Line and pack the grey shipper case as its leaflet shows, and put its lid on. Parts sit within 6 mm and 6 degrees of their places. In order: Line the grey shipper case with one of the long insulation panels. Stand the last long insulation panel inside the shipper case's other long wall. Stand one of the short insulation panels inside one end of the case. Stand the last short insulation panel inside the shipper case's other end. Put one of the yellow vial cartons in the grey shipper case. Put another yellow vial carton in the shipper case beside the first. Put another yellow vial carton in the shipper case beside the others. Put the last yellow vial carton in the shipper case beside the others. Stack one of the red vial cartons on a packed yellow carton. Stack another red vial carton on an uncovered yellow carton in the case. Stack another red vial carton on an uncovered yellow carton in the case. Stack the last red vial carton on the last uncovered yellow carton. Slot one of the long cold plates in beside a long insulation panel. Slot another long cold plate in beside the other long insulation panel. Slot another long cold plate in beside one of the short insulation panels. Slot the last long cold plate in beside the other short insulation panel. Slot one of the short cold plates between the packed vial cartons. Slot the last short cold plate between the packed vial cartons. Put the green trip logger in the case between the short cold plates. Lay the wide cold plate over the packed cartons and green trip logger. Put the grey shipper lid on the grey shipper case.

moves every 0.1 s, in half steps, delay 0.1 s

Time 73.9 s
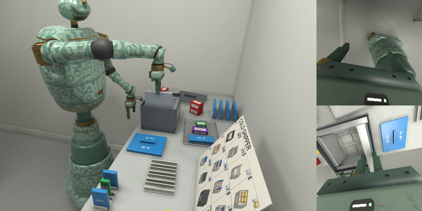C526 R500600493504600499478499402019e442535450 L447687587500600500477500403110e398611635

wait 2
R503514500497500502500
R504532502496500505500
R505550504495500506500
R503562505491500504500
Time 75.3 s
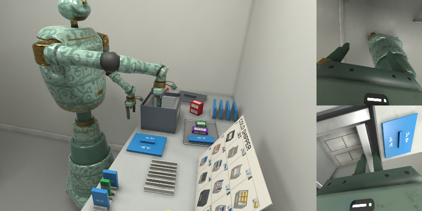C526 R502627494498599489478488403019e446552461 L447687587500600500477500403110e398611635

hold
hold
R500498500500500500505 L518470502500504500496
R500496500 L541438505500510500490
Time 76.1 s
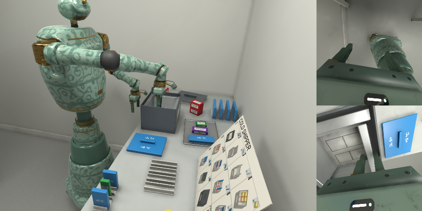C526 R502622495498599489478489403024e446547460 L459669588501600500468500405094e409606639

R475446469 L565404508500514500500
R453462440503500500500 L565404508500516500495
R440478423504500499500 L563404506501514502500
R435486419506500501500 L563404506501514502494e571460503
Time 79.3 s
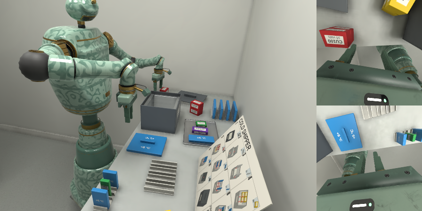C526 R473605426500600499485499401024e415538388 L502632588500600500452500412074e448592632

B531488516
B531488516
B531488515
L500500500 B529488514
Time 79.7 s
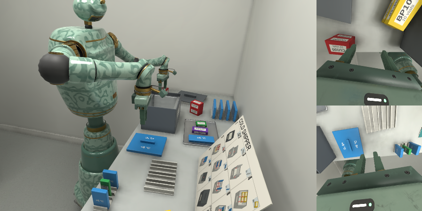C526 R490605422500600499489499401024e433538383 L511632586500600500456500410074e454592627

B527489513
B525490513
B522492511
B518493509
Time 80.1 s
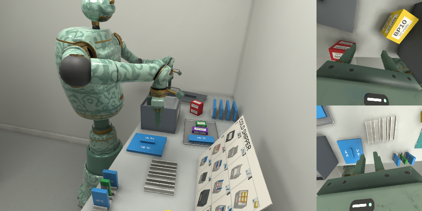C526 R504605420500600499493499400024e448538378 L518632585500600500460500409074e460592624

B515494507
B511495506
B507497504
hold
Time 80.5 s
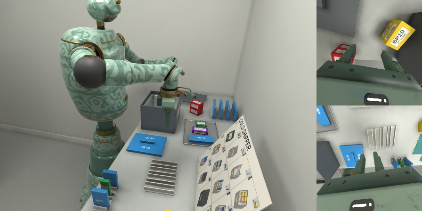C526 R511605419500600499495499400024e455538377 L522632584500600500461500408074e463592622

hold
hold
hold
hold
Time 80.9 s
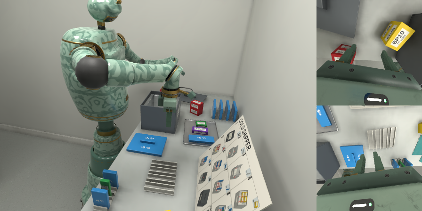C526 R512605419500600499495499400024e455538377 L522632584500600500462500408074e463592622

hold
R498498501
hold
hold
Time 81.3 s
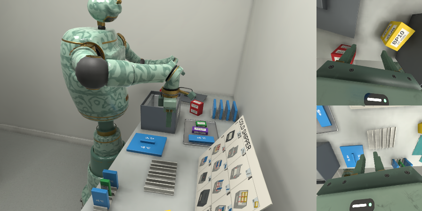C526 R512605419500600499495499400024e455538377 L523632584500600500462500408074e463592622

hold
L504492467500510500500
L506486430500518500500
L511484404500524500500e552508452
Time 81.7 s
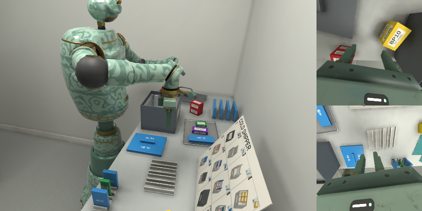C526 R512605420500600499495499400024e455538377 L523630578500600500456500410074e467592620

L511490399500528500500e553514443
L507514423500522500500e530524448
L502534454499512498500e504534458
L500530482
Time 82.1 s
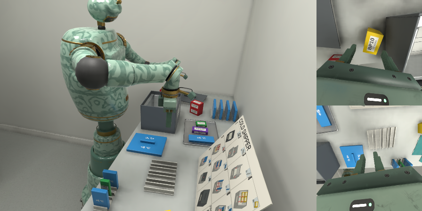C526 R512605419500600499495499400024e455538377 L525633561500600500443500418074e474597609

L499512494500502500500
hold
hold
L498510501
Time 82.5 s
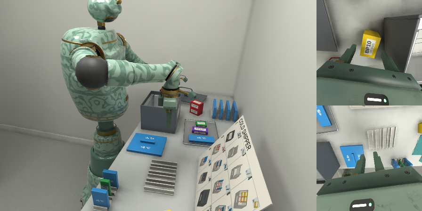C526 R512605419500600499495499400024e455538377 L525634560500600500442500418074e474598608

L498520501497500499500
L498526501
L500524500499498498500
L500518500
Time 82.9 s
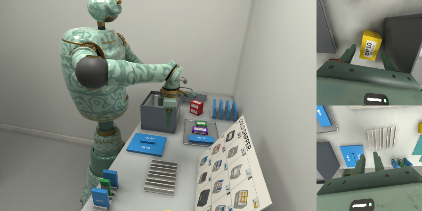C526 R512605419500600499495499400024e455538377 L525639561500600499443500418074e471601606

L500510500
hold
L498502501
hold
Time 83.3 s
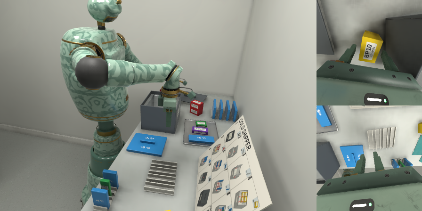C526 R512605419500600499495499400024e455538377 L525641561501600499443500418074e470602606

L500500500500502500497
L500498500
L500498500500500500497
hold
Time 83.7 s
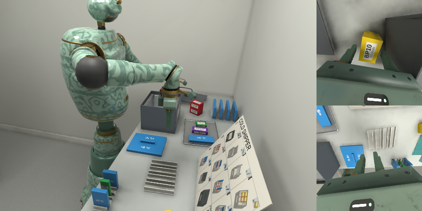C526 R512605419500600499495499400024e455538377 L525641561501600499442500418068e471602606

L498500501500500500497
hold
L498500501500500500497
hold
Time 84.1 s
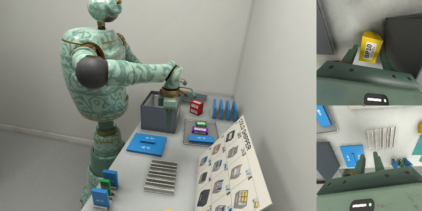C526 R512605419500600499495499400024e455538377 L525641561501600499442500418062e470602606

L500498500500500500497
hold
L500500500500500500497
hold
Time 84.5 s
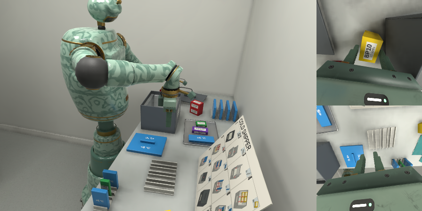C526 R512605419500600499495499400024e455538377 L525641561501600499442500418056e471602606

L497500499500500500497
hold
L500498500500500500497
hold
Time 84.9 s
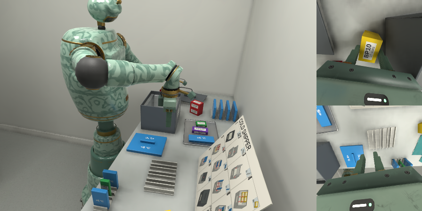C526 R512605419500600499495499400024e455538377 L525641561500600499442500418052e471602606

L500498500500500500497
hold
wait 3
L500472500e509490505
L500442500
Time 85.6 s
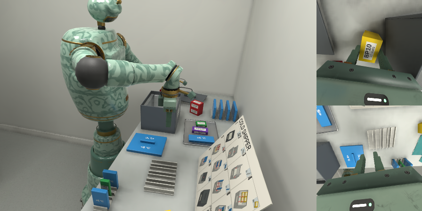C526 R512605419500600499495499400024e455538377 L525639561500600499442500418051e471601606

L500412500
L500394500e554410547
L499388494500506500500e557400539
L497392484500516500500e555400527
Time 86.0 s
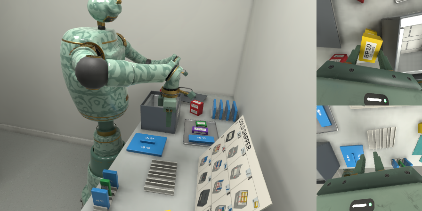C526 R512605419500600499495499400024e455538377 L525619560501600500441500419051e481585614

L492418470501528502500e546426504
L491446462501536502500e538450491
L489470459498540501500e528470484
L489480459498540501500
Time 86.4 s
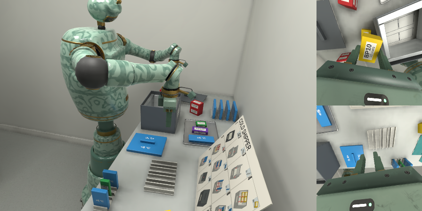C526 R512605419500600499495499400024e455538377 L523606553501600500424500435051e489574613

L489488459500540500500e524484477
L491492458500540500500e523488473
L490494456500540500500
L490494456498538501500
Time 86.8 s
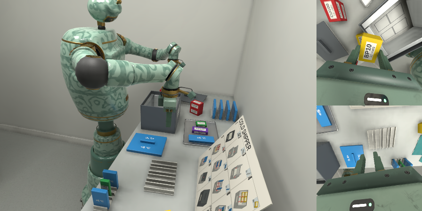C526 R512605419500600499495499400024e455538377 L521604544500600500408500461051e494571607

L489494459498538501500e520492473
L489494459500540500500
L489494459500540500500
L489494459500540500500
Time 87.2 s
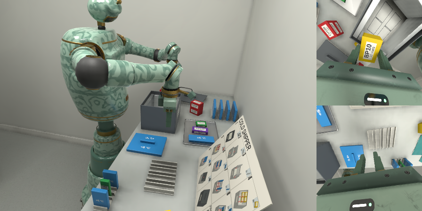C526 R512605419500600499495499400024e455538377 L519604535500600500401500488051e498570600

L489496459500540500500e517492467
L490498461500538500500
L492508466498530501500
L494520474498524501500
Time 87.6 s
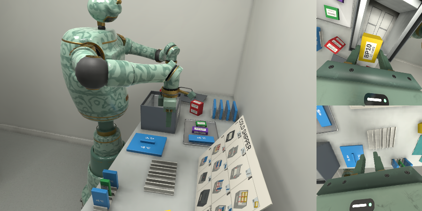C526 R512605419500600499495499400024e455538377 L517604527499600500401499515051e501570594

L496518487
L498506496499504498500
hold
L498498501
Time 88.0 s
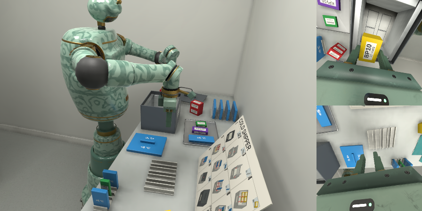C526 R512605419500600499495499400024e455538377 L517606525500600499402500521051e501573592

hold
hold
L498528501
L498558501
L498580501e464574491
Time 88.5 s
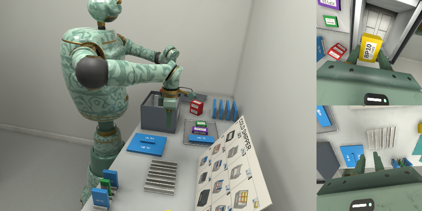C526 R512605419500600499495499400024e455539377 L517610525500600499402500521051e499578592

L498586501e456580488
L498584501e455574489
L498580501e455566489
L500570500e458554487
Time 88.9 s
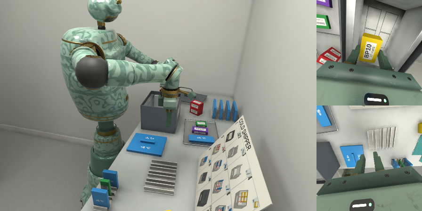C526 R512605419500600499495499400024e455538377 L517628525499600499402500521051e489593589

L502562499e464544486
L502552499e469536486
L501546497
L501534497
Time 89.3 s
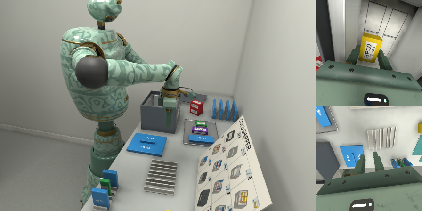C526 R512605419500600499495499400024e455538377 L517640525499600500402500521051e483601587

L500524496
L501510497
hold
hold
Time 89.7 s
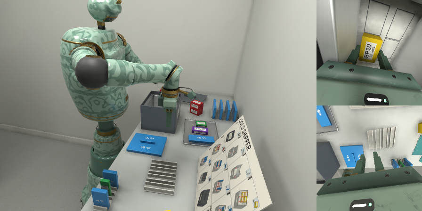C526 R512605419500600499495499400024e455538377 L518645524500600499402500521051e481603585

hold
hold
L498500501500502500506
hold
L500498500500500500500
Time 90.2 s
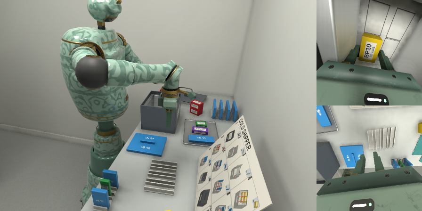C526 R512605419500600499495499400024e455538377 L518645525500600499402500522057e481603586

hold
hold
L498488501
L498472501
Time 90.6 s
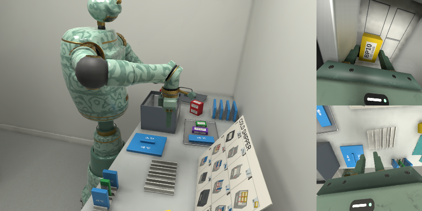C526 R512605419500600499495499400024e455538377 L518644524500600499402500521057e482603586

L500448500
L500426500
L500402500
L501394502500498500500e556424515
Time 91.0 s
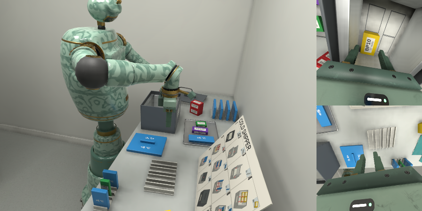C526 R512605419500600499495499400024e455538377 L518630524500600499402500521057e490593589

L503398510501492502500e551420518
L502412519501484502503
L506440530501474502500
L508464539501466502500
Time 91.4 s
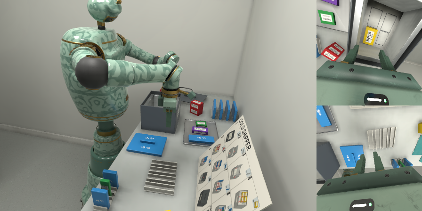C526 R512605419500600499495499400024e455538377 L518612528500600500401500511060e498578594

L508480545501460502500
L508484545500460500504
L508486543500462500500e489484537
L508490543500462500500
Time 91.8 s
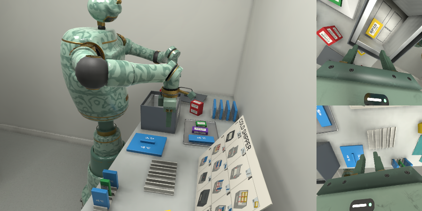C526 R512605419500600499495499400024e455538377 L520608537500600499402500482064e496573602

L508496545500462500500
L510498544500462500505
L509500542501460502500
L508504543503460501500
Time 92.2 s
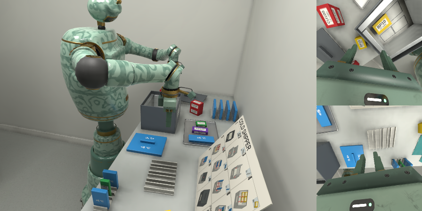C526 R512605419500600499495499400024e455538377 L522608546500600499411499455069e493570610

L508510543502462499500
L508514543500462500504e476508527
L508526545500462500500
L508542543500462500500
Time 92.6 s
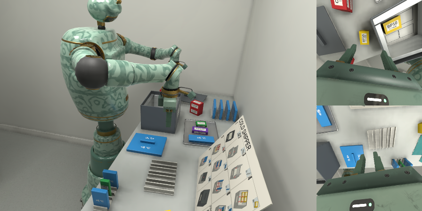C526 R512605419500600500495499400024e455538377 L524611555500600500427500432073e488571616

L507570532500470500500
L504594522500480500500
L501610511502490499500
L499610503
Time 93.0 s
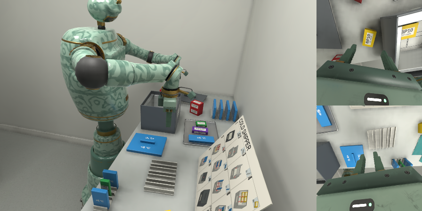C526 R512605419500600499495499400024e455538377 L525630561499600500439500421073e482580617

L497594499
L497572499e478544486
L500540500
L500514500
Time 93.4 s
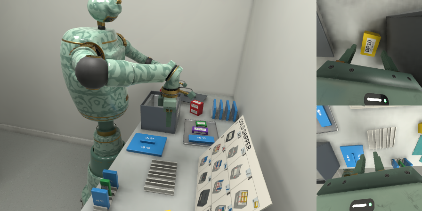C526 R512605419500600499495499400024e455539377 L525645561499600501439500421073e478589614

hold
hold
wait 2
L499510498
L499520498
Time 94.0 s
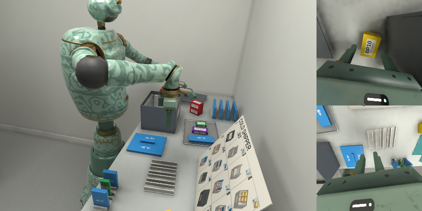C526 R512605419500600499495499400024e455538377 L525645561500600500439500421073e477589614

L499524498499500498500
L497522499
L498518501
L500512500
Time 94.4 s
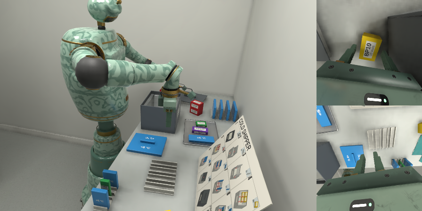C526 R512605419500600499495499400024e455538377 L525650560500600500439500421073e476591613

hold
hold
L497498499500500500497
hold
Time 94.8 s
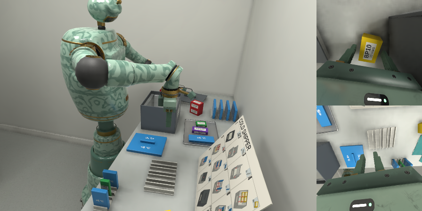C526 R512605419500600499495499400024e455538377 L525651560501600500439500421073e476592613

L500500500500500500497
L500500500500500500497
L500500500500500500497
L498498501500500500497
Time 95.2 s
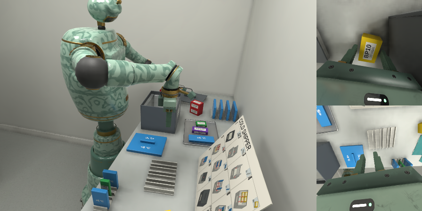C526 R512605419500600499495499400024e455538377 L525651560501600500439500421066e476592613

L500498500500500500497
L500498500500500500497
L500500500500500500497
L498500501500500500497
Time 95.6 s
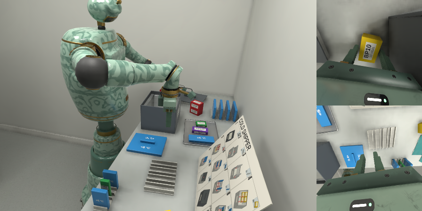C526 R512605419500600499495499400024e455538377 L525651560500600500439500421060e476592613

L498500501500500500497
L500500500500500500497
L500500500500500500497
L500498500500500500497
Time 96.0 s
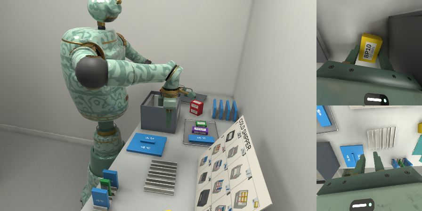C526 R512605419500600499495499400024e455538377 L525652560500600500439500421054e476592613

L498498501500500500497
L498498501500500500497
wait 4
L500500500
L500496500
L500472500
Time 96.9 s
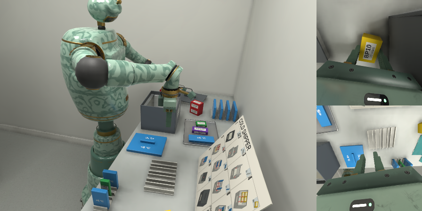C526 R512605419500600499495499400024e455538377 L525651560500600500439500421051e476592613

L500442500
L500412500
L500396500
L500384500
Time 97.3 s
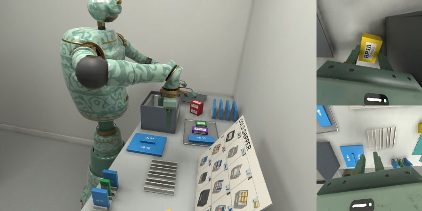C526 R512605419500600499495499400024e455538377 L525638560501600500439500421051e480584617

L499382498
L498384492500504500500
L497386479498512501500e534438497
L490408461501524502500
